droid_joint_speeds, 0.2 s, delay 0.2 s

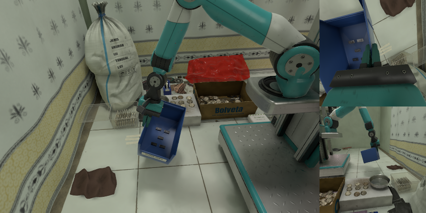R joints 20 54 111 -18 2 86, 686 -184 268, 30 22 -93, 93 -26 24, 3. Torso joints 154. Camera 640 391 774, -2 -80 -60, -100 6 -4

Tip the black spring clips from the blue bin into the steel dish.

[0.27, -0.22, 0.05, 0.34, -0.26, -0.31, 1.00, 0.000]
